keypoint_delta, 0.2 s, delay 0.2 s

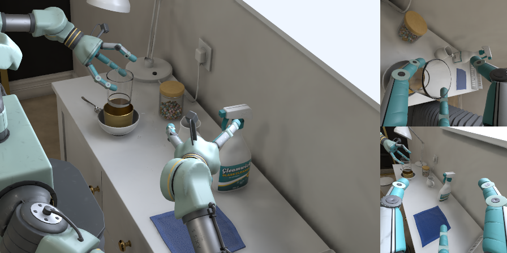R 80 804 1105, 18 32 93, 92 28 -28, 142, tips 0 -82 147, 71 41 147, -71 41 147. L -148 935 1618, 82 53 -19, 52 -85 -11, 95, tips 0 66 147, 45 -24 152, -43 -24 152. Camera 1149, 3 57 82, 100 -6 0

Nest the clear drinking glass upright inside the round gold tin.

R500500500500500499500500499 L496527508492514502508488498t500500500i491503500m510504499
